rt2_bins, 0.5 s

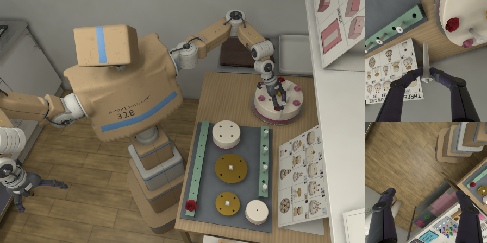R 306 -432 487, 0 0 -100, 0 100 0, 126, tips 0 -74 146, 0 74 147. L 305 621 241, 47 23 -85, -45 89 0, 8, tips 0 14 146, 0 -11 146. Base. Camera 863 -104 1322, -55 20 -81, 48 87 -11

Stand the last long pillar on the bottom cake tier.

0 128 128 128 128 128 128 0 128 128 128 128 128 128 43 168 126 129 129 168 255 128 128 128 128 128 128 128 128 128
